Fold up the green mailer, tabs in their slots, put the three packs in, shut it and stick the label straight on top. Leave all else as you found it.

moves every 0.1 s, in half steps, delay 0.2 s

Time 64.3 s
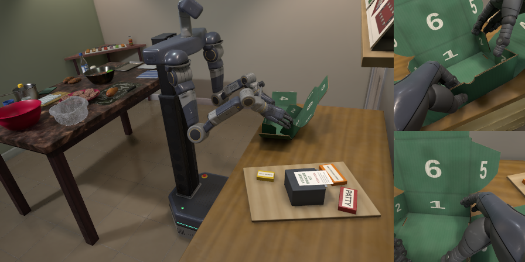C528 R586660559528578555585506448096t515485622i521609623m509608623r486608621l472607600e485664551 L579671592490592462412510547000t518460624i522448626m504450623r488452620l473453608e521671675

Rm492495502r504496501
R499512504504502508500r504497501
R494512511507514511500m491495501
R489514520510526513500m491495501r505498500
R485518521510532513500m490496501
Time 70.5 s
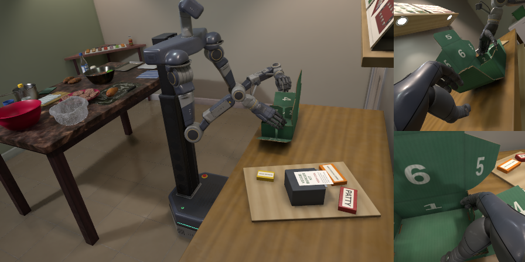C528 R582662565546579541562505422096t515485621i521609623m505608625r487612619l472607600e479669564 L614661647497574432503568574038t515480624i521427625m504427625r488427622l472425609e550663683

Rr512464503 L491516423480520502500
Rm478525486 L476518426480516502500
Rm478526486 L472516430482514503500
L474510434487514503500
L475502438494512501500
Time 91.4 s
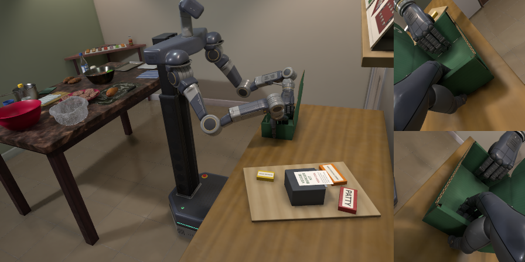C528 R582678558497600495543506590040t515519625i521574625m504574626r488575622l473577609e502646534 L606679605503600495541503591005t516459623i521439624m504439624r487439621l472437609e561657670

Ri500497501r500496500l500496500
R498500499i500496501r500495500 Lr500502499
R497500497i500498500r500495500l500495500
R497500497501502498500t500509499i500497499m500497499r500496500
R495500496503502497500r500499500l500498500
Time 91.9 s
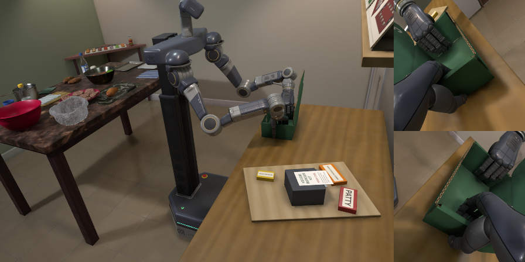C528 R582678558497600495543506590039t515519625i521573626m504574626r488571622l472573609e502645534 L606679605503600495541503591005t516459623i521439624m504438624r487438621l472437609e561657670

R497500495505500497500i500496499m500497499r500499500l500498500
R497498495508500496500t501508498i500496499m500497499r500497499l500497500
R495498493508500496500t501508498i500495499m500496499
R495498493508500496500t501508498i500495499r500497499
R495498493508500496500t501508499i500494499m500496500r500497499
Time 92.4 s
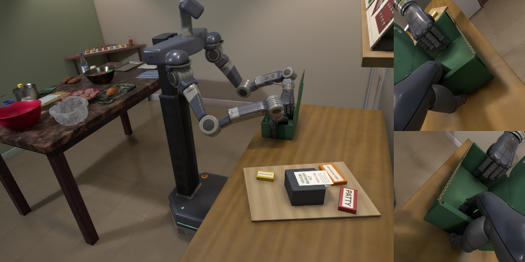C528 R582678557500600500544500590030t515525624i521570625m504571625r488570622l472569609e500647534 L606679604503600495541503591005t516459623i521439624m504438624r487438621l472437609e561657670

R495498493507500495500t501508499l500499500
R495498493505500497500t501509498i500493499m500496499
R495498493t501510497i499491498m500494498r500497499l500498500
Rt501511497i499490498m500493498
Rt501511497r500496499
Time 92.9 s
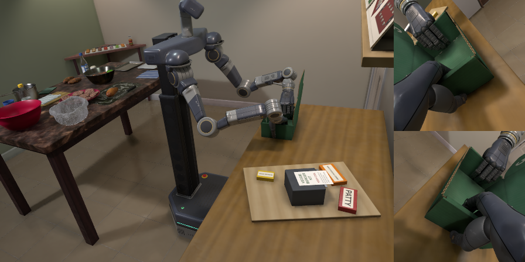C528 R581678556503600506543493590026t515529623i521569625m504570625r487569621l472568609e498648534 L606679604503600495541503591005t517458623i521438624m504438625r487438621l472437609e561657670

Rt501513497i500489497m500493498l500499500
Rt501514496i500489497m500493498l500499500
Rt501515496i500489497m500493498r501496499l500499500
Rt501515496i500489497m500493498l500498500
Rt501516495i499489497m501493498r501496499
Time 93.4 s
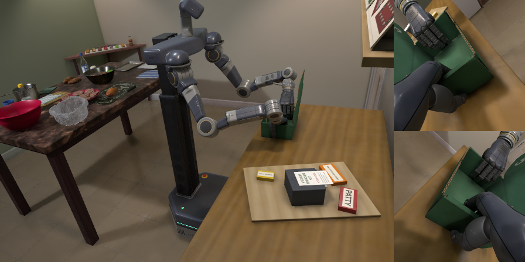C528 R581678555503600506543494590020t515531623i521566625m504567625r487567621l472566609e498648534 L605679604503600495542503591005t517458623i521438624m504438625r487438621l472437609e561657670

Rt502517495i499488497m501493498
Rt502518494m500493498l500499500
Rt502520493i500489497r500497500l500498500
Rt502521492i500488496m500493498
Rt502522492i500488496l501498500
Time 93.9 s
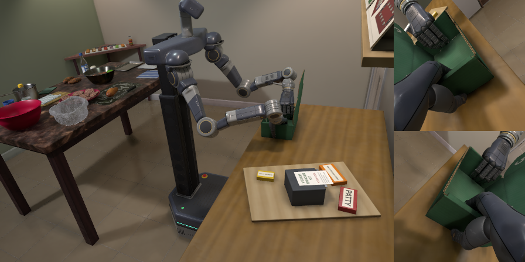C528 R581678555503600506543494590014t515533623i520562624m504563624r488564620l472564609e498648534 L605679604503600495541503591005t517458623i521438624m504438625r487438621l472437609e561657670

Rt502523492i499488496m501493498r500497499
Rt502524491i499488496m500493498r500499500l500498500
Rt503525490i499488496m500493498l500498500
Rt503524489i500488496m500494498l500497500 Li499502500r501502499
Rt503526488i500487495m501493497r500499500l500497500
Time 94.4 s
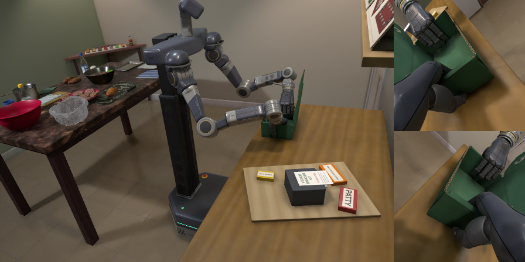C528 R580678554503600505544494590004t515538622i520557623m504558623r488561620l472561609e498648534 L606679604503600495541503591005t517459623i521439624m504438624r487438621l472437609e561657670

Rt504528487i500486494m501493497
R502496510t504529486m500493497r500498500l500497499 Lr500501500
Rt504530485i499486494m500493497l501497499
R501494511t504531485i499485494r500498500
Rt504532484m500492497r500498500
R501496508503500500500t504533482i499485493 Lr500502499
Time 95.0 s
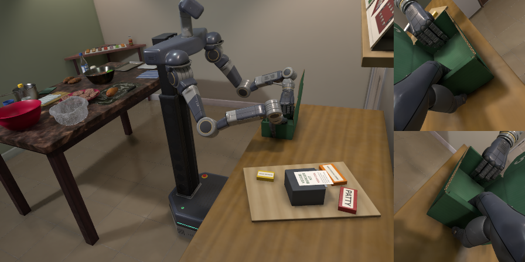C528 R580678554503600505543494590004t515537623i521556624m504557624r488559620l473558609e498648534 L606679604503600495541503591005t517459623i520438624m504438624r488438621l472437609e561657670

R501496506504500498500t504534481i498484492m500492496r500498499 Lm499503499
Rt505535481r500497499
R501498506
R501498506501500498500 Lm500502499
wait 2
R498506506493500486500t504532483i499485493m501493496
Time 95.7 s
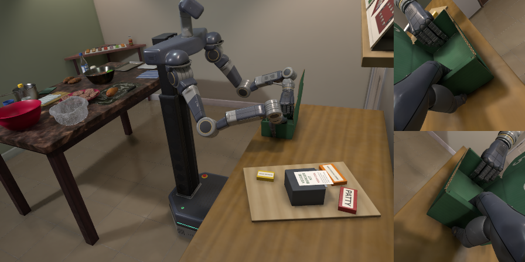C528 R580677554503600507543492590003t515538623i521556624m504556624r488558620l473558609e498648534 L606679605503600495541503591005t516459623i520439624m503438624r488438621l472437609e561657670

R493510505482500475500t503525489i499489495m501495497r500499500
R495510506478502467500t501517494i499493498m500497499l500498500
R498508506479502465500t501512496i499495498m500497499r500499500l500499500 Lr501501500
R499510504479502465500t500509497i500497499m500498499
R500514503481502466500t500508498i500498499
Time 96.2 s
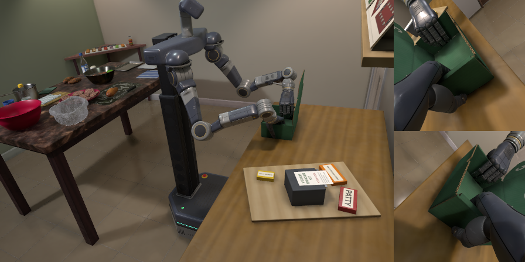C528 R580679554524597493542496591005t515537623i521556624m504557625r488558621l472558610e488655538 L606679604503600495541503591005t516459623i520438624m503438624r488438621l472437609e561657670

R503514503483502470500t500506499i500499500m500499499e458528533
R504518501486502476500t500505499i500500501
R504522498487500479500r500501500
R504524498487500481500t501507498i500501501m500501501
R504526498492500488500t500507498
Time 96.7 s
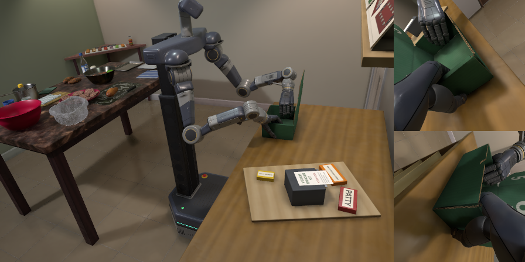C528 R581679554548585479543498590006t516535624i521555624m504557624r488558621l472558609e478662546 L605679605504600495541503591005t516458623i520438625m503438624r489438621l472437609e561657670

Ri500502500
Rt498506498
hold
hold
R503508500500498503500t499504499
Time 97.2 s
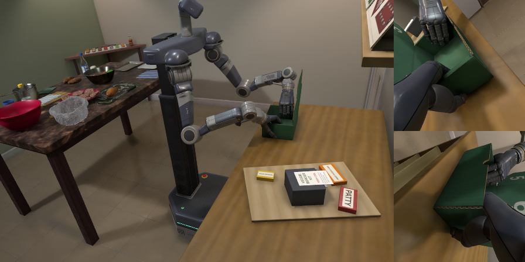C528 R582679554550584477544499590007t517535624i521556624m504558625r488559621l472557609e477663547 L605679605503600495541503591005t516458623i520438625m503438624r489438621l472437609e561657670

R504496498505498512500t500501500i500501500
R504492498510498519500t500499500m500501500r500501500l500501500 Lr499502499
R503492500515498525500t500498500i500502500m500502500r500503500l500503500
R500494500517498530500t500497500i500503500m500504500r500504500
R500496500517500530500t501497500i500504500m500505500r500504500l500504500 Lr500501500
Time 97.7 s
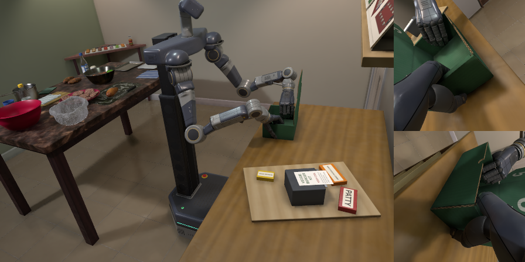C528 R582678554536592484543499590010t517533624i521558624m504559625r488560621l473559609e485658540 L606679604503600495541503591005t517458623i520438625m503438624r488438621l472437609e561657670

R501498498517500530500i500501500r500503500l500503500 Li501503499
R501500498517500530500t499498500i500502501m500503500r500502500l500507500
R501498498514500524500t498498500i500503501m500502500r500502500l500506500
R500498500507500516500i500504501
R499500502r500501501 L496502499
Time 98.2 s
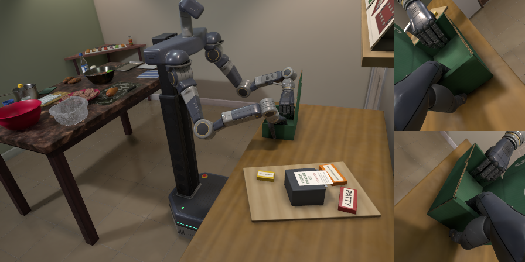C528 R581678554510600499543496590018t517530624i521562624m504564625r488565621l473566609e496650535 L606679604503600495541503591005t517458623i521438624m503438624r488438621l472437609e561657670

R499504502500500503500t499499500 L496498499
L497498500
Ri500501500
hold
hold
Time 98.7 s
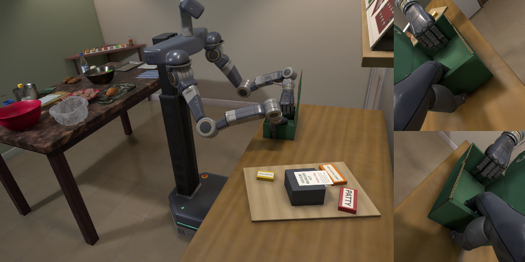C528 R581679554506600501543497590021t515528624i521565625m504565625r488566622l473568609e497649534 L605679604503600495541503591005t517458623i521437625m503438624r488438621l472437609e561657670

hold
hold
R496498502 L496502502t500492497i499505499r500502499
hold
R496498502
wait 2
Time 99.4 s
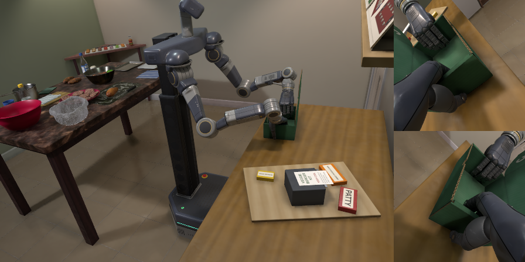C528 R581679554506600501543497590022t515528624i521565625m504565625r488566622l473568609e497649535 L605679604503600495541503591005t516457623i521437625m503438624r488438621l472437609e561657670

hold
B503494504
B509483513
B516469522
B522459530
B526451535
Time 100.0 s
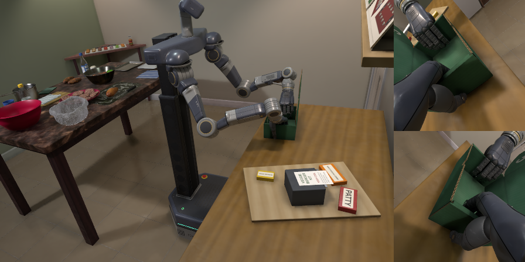C528 R583678553506600500541498591022t515528624i521565625m504565625r488566622l473568609e501649528 L606679604503600495539504592005t516458623i520437625m503438624r487438621l472437609e560657665

B528448537
Lr500499501 B527449537
B525454534
B521461529
Lt499491497r500501500 B515471521
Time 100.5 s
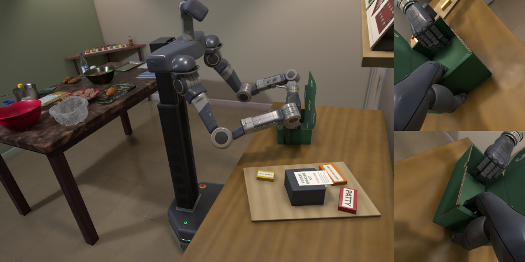C528 R596679536506600502528497596022t515528624i521565625m504565625r488566622l473568609e517649502 L611679590504600496527503596005t517458623i520437625m503438624r488438621l472437609e557657646

B508484512
hold
Lm501504500
hold
hold
